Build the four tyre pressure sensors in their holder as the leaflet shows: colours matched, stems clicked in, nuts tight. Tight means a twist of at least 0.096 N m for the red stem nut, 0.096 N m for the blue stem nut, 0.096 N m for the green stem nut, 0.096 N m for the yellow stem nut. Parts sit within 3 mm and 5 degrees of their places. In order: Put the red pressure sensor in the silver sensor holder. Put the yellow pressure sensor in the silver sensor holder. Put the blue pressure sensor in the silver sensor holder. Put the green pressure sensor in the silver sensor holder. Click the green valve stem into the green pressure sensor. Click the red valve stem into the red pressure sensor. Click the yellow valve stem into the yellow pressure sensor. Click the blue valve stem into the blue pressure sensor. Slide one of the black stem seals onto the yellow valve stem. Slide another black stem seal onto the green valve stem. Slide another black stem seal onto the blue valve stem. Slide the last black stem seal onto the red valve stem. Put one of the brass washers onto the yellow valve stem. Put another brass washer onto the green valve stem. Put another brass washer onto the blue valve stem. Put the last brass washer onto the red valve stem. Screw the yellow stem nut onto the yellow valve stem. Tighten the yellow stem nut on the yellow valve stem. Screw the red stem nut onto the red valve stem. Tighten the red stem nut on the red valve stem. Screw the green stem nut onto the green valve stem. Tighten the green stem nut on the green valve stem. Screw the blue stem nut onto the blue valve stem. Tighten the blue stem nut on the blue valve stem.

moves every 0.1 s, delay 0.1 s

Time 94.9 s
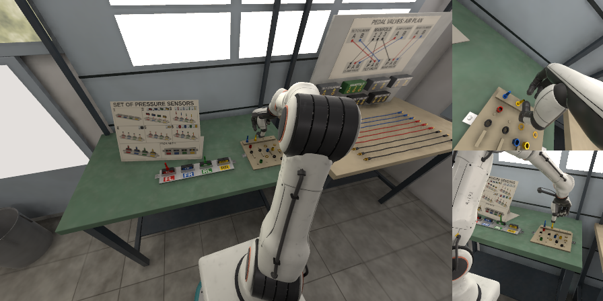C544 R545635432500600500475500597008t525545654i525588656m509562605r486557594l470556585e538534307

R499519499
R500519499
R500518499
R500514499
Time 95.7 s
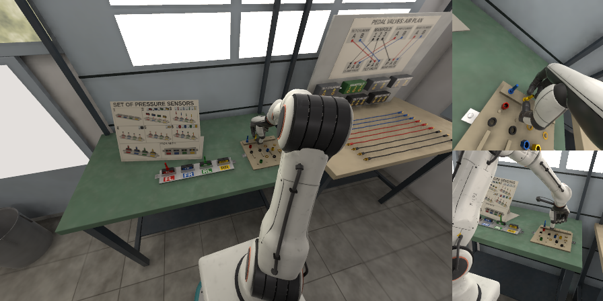C544 R545646432500600500475500597008t525545654i525588656m509562605r486557594l470556585e539536311

Rt500505500i500496500
Ri500496500
Ri500495500
Rt499502500i500495500
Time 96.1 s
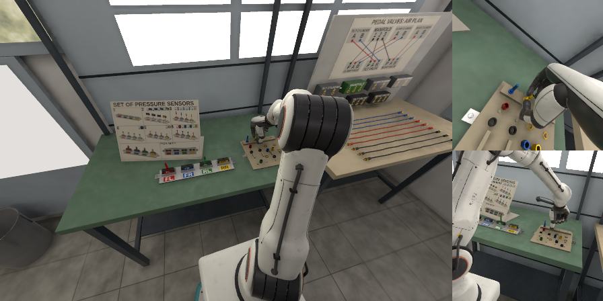C544 R545646432500600500475500597002t525550654i525584656m509562605r486557594l470556585e539536311

Rt499502500
Rt500503500i501495500
Rt500503500i500495500
Rt500499500i500499500
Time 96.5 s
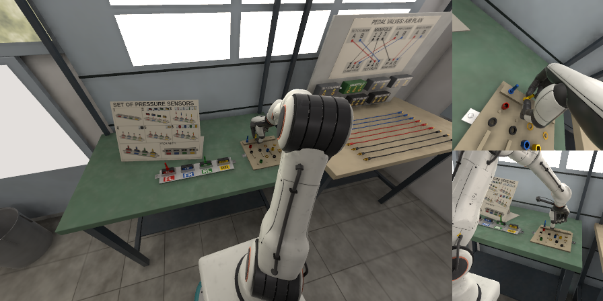C544 R545646432500600500475500597000t524552655i526580657m509562605r486557594l470556585e539536311

Rt500502498i500498498m500500499r500500499l500500499
Rt501506496i501495496m500500496r500500496l500500496
Rt501509496i501492496m500500495l501500496
Rm500500495r500500496l501501496
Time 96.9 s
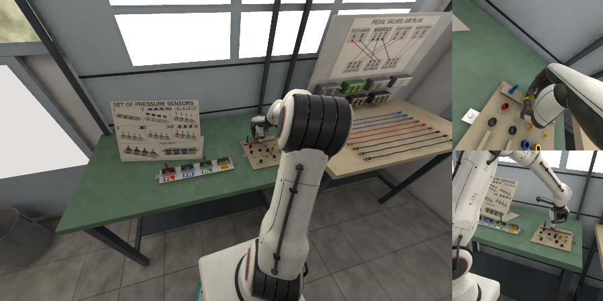C544 R545646432500600500475500597000t524553653i526579656m509562602r486557591l470556581e539536311

Ri501493497m500500495r500500496l501501496
Rm500500496r499500496
Rm500500496r499501496l500501497
Rm500500496r500501496l500501497
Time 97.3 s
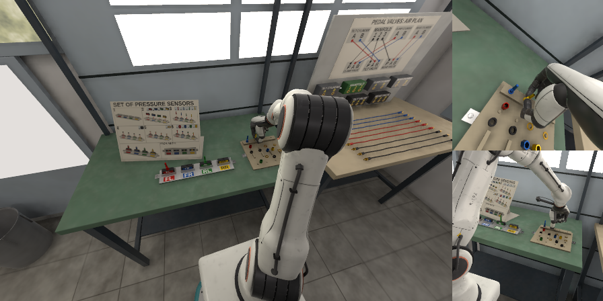C544 R545646432500600500475500597000t524553654i526579656m509562596r486557586l470557577e539536311

R500498499
R500491499m500500496r500501496l500501497
R499482498
R493474492m500501497r499501497l500501498
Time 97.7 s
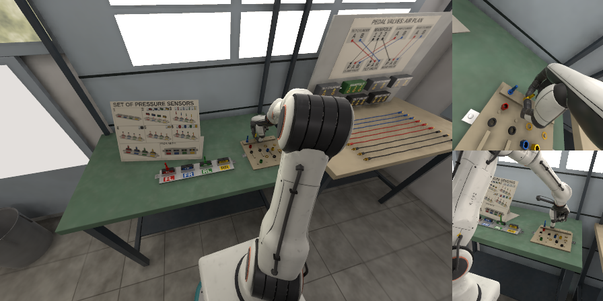C544 R545643432500600500475500597000t524553654i526579656m510562591r486559582l469559574e539535310

R484470485
R475471477m500502498r499502498l500501499
R468476470
R464483467
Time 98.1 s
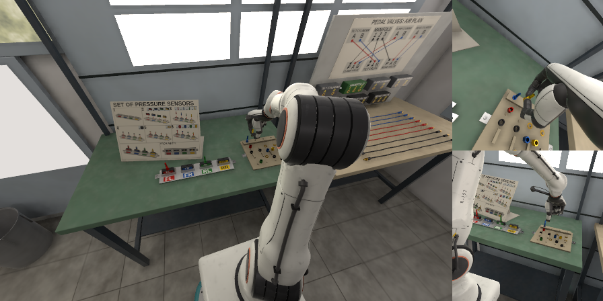C544 R535631423500600501475499597000t524553654i526579656m510564589r485560580l469560572e534530297

R462488466
R462494465
R463499465
R462504465
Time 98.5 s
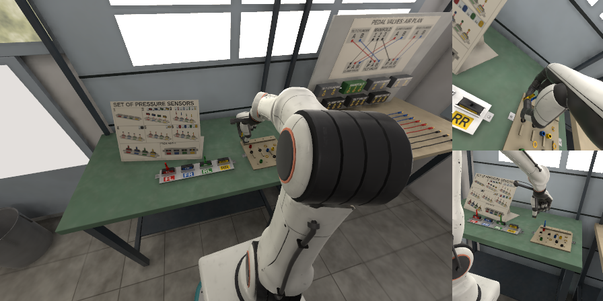C544 R519628408501600501475499597000t524553654i526579656m510564589r485560579l469560572e531527281

R463509466
R465513468
R469515472
R476515479
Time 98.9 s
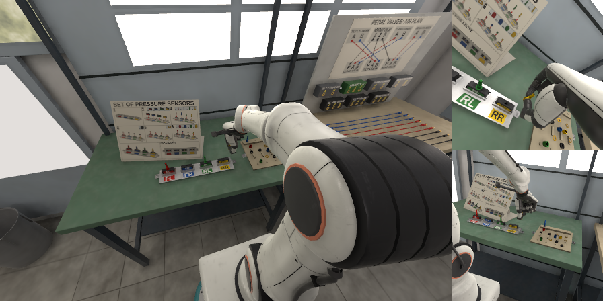C544 R504634395501600501475499597000t524553654i526579656m510564589r485560579l469560572e531527271

R484512485
R492506492
hold
R500499500
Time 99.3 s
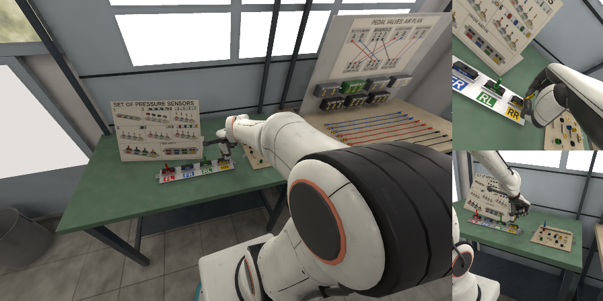C544 R500637391501600501475500597000t524553654i526579656m510564589r485560579l469560572e532527270

hold
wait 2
R500500500
hold
hold
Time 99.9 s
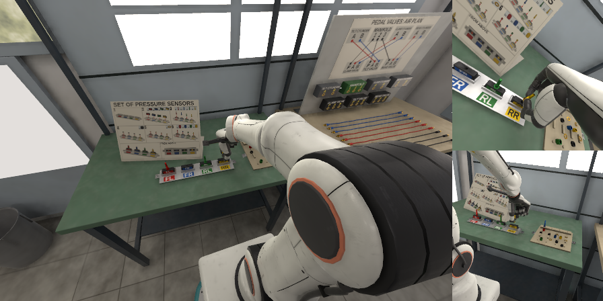C544 R499637391500600500475500597000t524553654i526579656m510564589r485560579l469560572e531527270

hold
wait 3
R501502499503500501500
R501504499505500501500t502508497i502492496r500501500
R501506498505500501500
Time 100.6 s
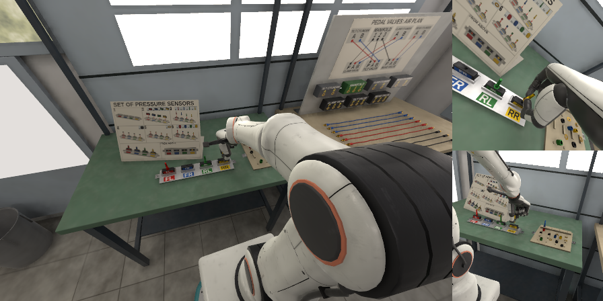C544 R500638391499600504475496597000t524553654i526579656m510564589r485560579l469560572e532527269

R500507499503500501500
R500508499
R500507500
R500507499t501507498i500493497
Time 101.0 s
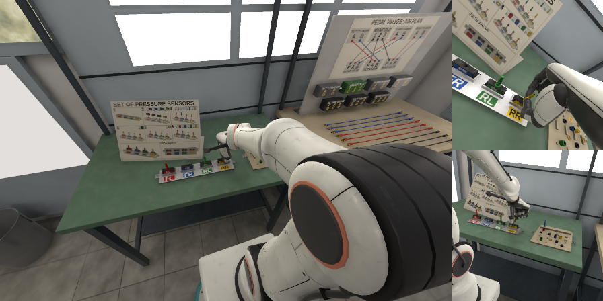C544 R499641391499600507475493597000t525553653i527578656m510564589r486561580l469560572e532527269

R500509499i500492497
R500511499500500500500i501492497
R501512499
R501512499
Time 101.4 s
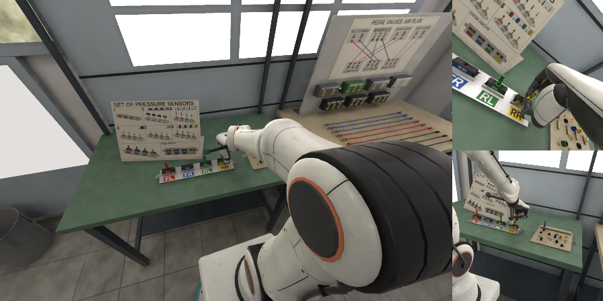C544 R499642391498600508475492597000t524553653i526578655m510564589r486561580l469560572e531527270

R501514499
hold
hold
hold
R500504499
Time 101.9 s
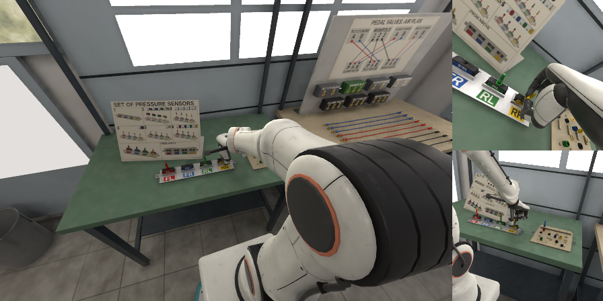C544 R499643391498600508475492597000t524553653i527578655m510564589r486561580l469560572e531527271

R500498499t501506498i501495498
R501498499t500502499i500498499
Rt500499499i500500499
Rt500498499i500501499
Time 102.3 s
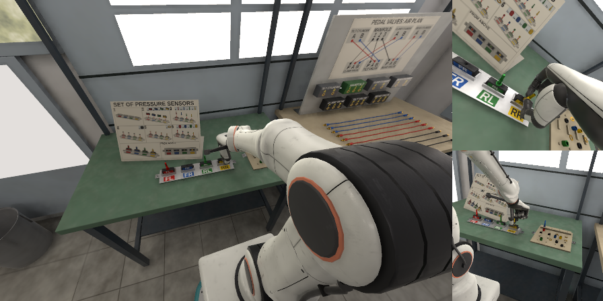C544 R499642391498600507475493597000t524552654i526578656m510564589r486561580l469560572e531527270

Rt500498499i500502499
R500499500t500498500i500502500
Rt500494501i499507500m500499503r500499502l500499502
Rt500495501i499507501m500499508r500498506l500500504
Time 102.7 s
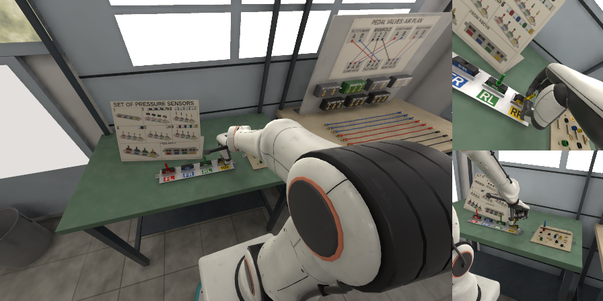C544 R499642391498600507475493597002t524549653i526581655m510564589r486561580l469560572e531527270

Rt500497501m499499508r500498505l501498505
Rm499500509r500498509l502497508
Ri499501501m499499508l501498505
Rm500498506r500499507l500500504
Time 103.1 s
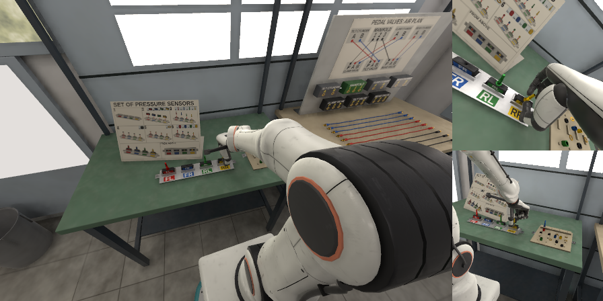C544 R499642391498600507475493597009t524545654i525588656m509563599r486558588l469557580e531527270

Rm500499505r500500503l500500502
Rr500500503
Rm500501502l501499501
R500498499l501499501
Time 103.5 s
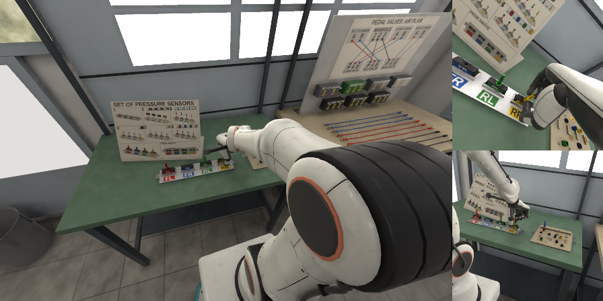C544 R499642391498600507475493597008t524545654i525588657m509561605r486557594l469556583e531527270

R500490499l501499501
R501480500l500499501
R504469504l500500501
R508464509499500500500
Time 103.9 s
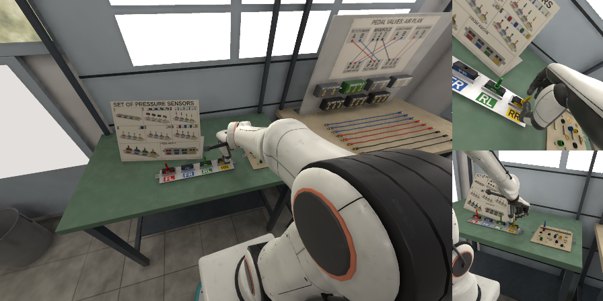C544 R500635391498600507475493597008t524545654i525588657m509561605r486557594l469555584e532527266

R519475521
R530490533498500499500
R535503539497500499500
R535507539
